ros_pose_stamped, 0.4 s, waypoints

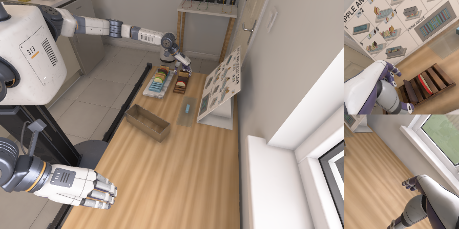R 369 -432 250, 0 0 -100, 100 0 0, 96, tips 15 -12 123, 21 106 124, 4 106 125, -13 107 122, -28 104 102. L 687 346 76, 0 0 -100, -96 27 0, 50, tips 15 -2 124, 15 -91 125, 6 -44 74, -10 -40 66, -21 -39 60. Base. Camera 562 -599 732, 5 67 -74, 100 -4 3
right_pose: {position: {x: 0.3691, y: -0.4321, z: 0.2495}, orientation: {x: 0.707, y: 0.707, z: 0.000, w: 0.000}}
right_gripper: {position: 0.0960}
right_thumb: {thumb_x: 0.0149, thumb_y: -0.0120, thumb_z: 0.1231}
right_index: {index_x: 0.0211, index_y: 0.1056, index_z: 0.1242}
right_middle: {middle_x: 0.0039, middle_y: 0.1063, middle_z: 0.1253}
right_ring: {ring_x: -0.0126, ring_y: 0.1067, ring_z: 0.1216}
right_little: {little_x: -0.0281, little_y: 0.1044, little_z: 0.1022}
left_pose: {position: {x: 0.6872, y: 0.3459, z: 0.0756}, orientation: {x: -0.605, y: 0.797, z: -0.001, w: 0.001}}
left_gripper: {position: 0.0501}
left_thumb: {thumb_x: 0.0145, thumb_y: -0.0023, thumb_z: 0.1243}
left_index: {index_x: 0.0145, index_y: -0.0910, index_z: 0.1252}
left_middle: {middle_x: 0.0064, middle_y: -0.0438, middle_z: 0.0740}
left_ring: {ring_x: -0.0096, ring_y: -0.0400, ring_z: 0.0660}
left_little: {little_x: -0.0214, little_y: -0.0387, little_z: 0.0598}
base: {forward: 0.0000, left: 0.0000, turn_left: 0.000}

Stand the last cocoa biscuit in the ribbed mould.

right_pose: {position: {x: 0.3692, y: -0.4320, z: 0.2495}, orientation: {x: 0.707, y: 0.707, z: 0.000, w: 0.000}}
left_pose: {position: {x: 0.6866, y: 0.3460, z: 0.0449}, orientation: {x: -0.606, y: 0.796, z: -0.001, w: 0.001}}
left_gripper: {position: 0.0362}
left_thumb: {thumb_x: 0.0145, thumb_y: -0.0143, thumb_z: 0.1243}
left_index: {index_x: 0.0145, index_y: -0.0790, index_z: 0.1252}
left_middle: {middle_x: 0.0064, middle_y: -0.0438, middle_z: 0.0741}
left_ring: {ring_x: -0.0097, ring_y: -0.0399, ring_z: 0.0660}
left_little: {little_x: -0.0212, little_y: -0.0386, little_z: 0.0597}
